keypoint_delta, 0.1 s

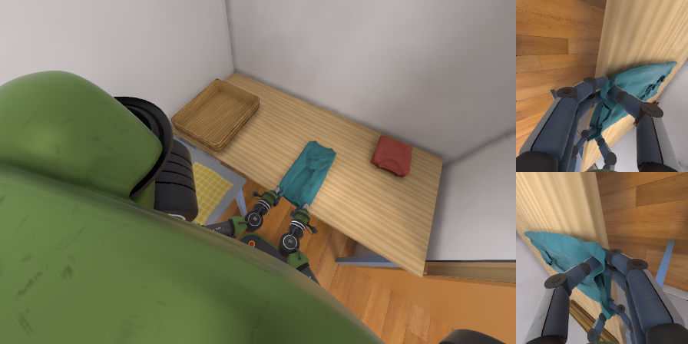R 209 831 225, 26 77 58, -51 62 -59, 0, tips 0 -10 145, 12 1 147, -12 0 147. L 99 830 294, 44 77 47, 34 -63 70, 0, tips 0 14 144, 12 1 146, -12 0 146. Base. Camera 844, 0 89 45, 100 0 0

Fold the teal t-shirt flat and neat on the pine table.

R500478500t500522488i500481490m500482490 L500478500502498504499504498t500478489i500517490m500517490 B500500500
